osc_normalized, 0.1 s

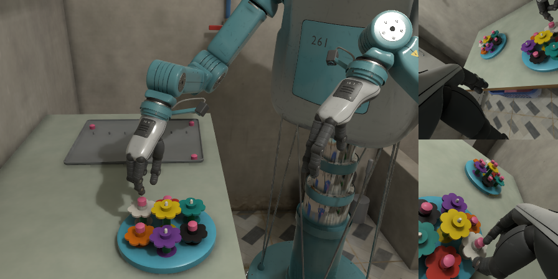R 570 -153 879, 0 0 -100, 96 28 0, 14, tips 15 26 124, 15 68 125, 7 43 74. L 388 132 991, 0 0 -100, -100 0 0, 96, tips 15 12 123, 21 -106 124, 4 -106 125. Base. Camera 931 357 1290, -65 -61 -44, -69 72 2

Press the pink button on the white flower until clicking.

[0.000, 0.000, 0.000, 0.000, 0.000, 0.000, 0.71, 0.000, 0.000, 0.000, 0.000, 0.000, 0.000, 0.000, 0.000, 0.000, 0.000, 0.000, 0.000, 0.000, 0.000, 0.000, -1.00, 0.000, 0.000, 0.000, 0.000, 0.000, 0.000, 0.000, 0.000, 0.000, 0.000, 0.000, 0.000]
